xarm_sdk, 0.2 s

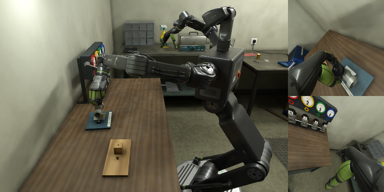R 438 -175 301, 0 0 -100, 100 0 0, 96, tips 15 -12 123, 21 106 124, 4 106 125, -13 107 122, -28 104 102. L 506 471 130, 0 1 -100, 33 -94 -1, 40, tips 16 -18 124, 24 -73 125, 6 -73 125, -10 -40 63, -21 -39 57. Base. Camera -255 1115 631, 52 -73 -44, -82 -57 -1
right.set_servo_cartesian([437.5, -175.0, 300.8, -179.8, -0.1, 90.0])
right.set_gripper_position(850)
right.move_thumb(14.9, -12.0, 123.1)
right.move_index(21.1, 105.6, 124.2)
right.move_middle(3.9, 106.3, 125.3)
right.move_ring(-12.5, 106.7, 121.6)
right.move_little(-28.1, 104.3, 102.2)
left.set_servo_cartesian([505.7, 471.0, 130.1, -179.5, 0.0, 19.2])
left.set_gripper_position(355)
left.move_thumb(15.7, -18.0, 124.2)
left.move_index(23.7, -73.3, 125.1)
left.move_middle(6.1, -72.9, 125.1)
left.move_ring(-9.7, -40.3, 62.9)
left.move_little(-20.8, -39.3, 56.9)
base.move(0.0, 0.0, 0.0)

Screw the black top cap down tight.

right.set_servo_cartesian([436.9, -174.9, 301.2, -179.9, -0.1, 90.0])
left.set_servo_cartesian([505.4, 472.7, 130.0, -179.9, 0.4, -7.5])
left.set_gripper_position(224)
left.move_thumb(16.5, -38.9, 120.0)
left.move_index(22.6, -62.3, 123.6)
left.move_middle(5.9, -62.0, 122.3)
left.move_ring(-9.8, -40.4, 60.8)
left.move_little(-20.4, -39.3, 55.0)
